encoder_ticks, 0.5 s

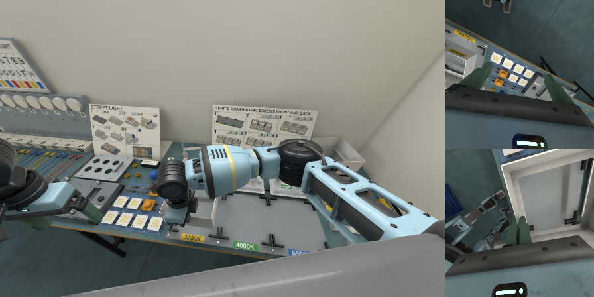R joints 86 2 -93 96 77 -88 20, 336 78 140, -2 1 -100, 96 -26 -2, 2. L joints 107 78 -91 134 94 -92 56, 311 333 266, 1 0 -100, 1 100 0, 110. Torso joints 507. Base. Head -8 42. Camera 111 -10 639, 74 -10 -67, -14 -99 0
3027,2068,990,3141,2919,1050,2277,2,3261,2931,1007,3569,3118,999,2682,110,507,0,0,2048,1957,2525

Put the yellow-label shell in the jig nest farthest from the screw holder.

2982,2056,944,3097,2866,1101,2263,0,3260,2931,1007,3569,3118,1000,2682,110,507,0,0,2048,1956,2524
